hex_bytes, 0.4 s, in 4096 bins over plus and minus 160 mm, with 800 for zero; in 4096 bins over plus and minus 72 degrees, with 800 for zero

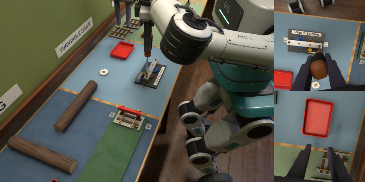R -76 527 958, 0 100 0, -93 0 37, 40. L 33 455 655, 0 100 0, -12 0 -99, 29. Base. Camera 1455, -1 73 68, 100 2 0

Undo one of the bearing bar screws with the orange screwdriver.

800800800800800800B028027FA878802801824FFD800800800
